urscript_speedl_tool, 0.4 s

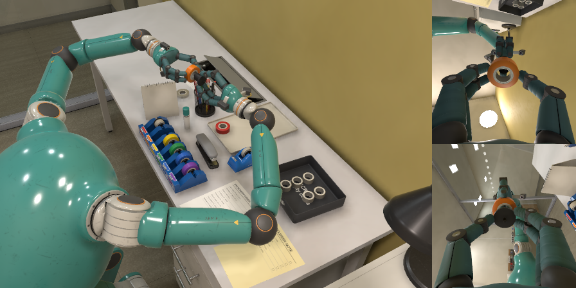R -39 694 1042, -72 -12 69, -10 99 6, 32, tips 0 -25 145, 12 24 146, -12 24 146. L -83 689 1083, 72 11 -68, 69 2 73, 46, tips 0 32 145, 12 -31 147, -12 -31 147. Base. Camera 985, 0 68 74, 100 0 0

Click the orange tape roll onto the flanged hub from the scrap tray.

speedl(in_tool([0.000, 0.000, 0.000, 0.00, 0.00, 0.00]), a=5) # right
rq_move(221) # right
set_thumb([0.000, 0.000, 0.000]) # right
set_index([0.000, 0.000, 0.000]) # right
set_middle([0.000, 0.000, 0.000]) # right
speedl(in_tool([0.002, 0.000, 0.048, 0.01, -0.01, -0.01]), a=5) # left
rq_move(193) # left
set_thumb([0.000, 0.000, 0.000]) # left
set_index([0.000, 0.000, 0.000]) # left
set_middle([0.000, 0.000, 0.000]) # left
set_base([0.000, 0.000, 0.000])
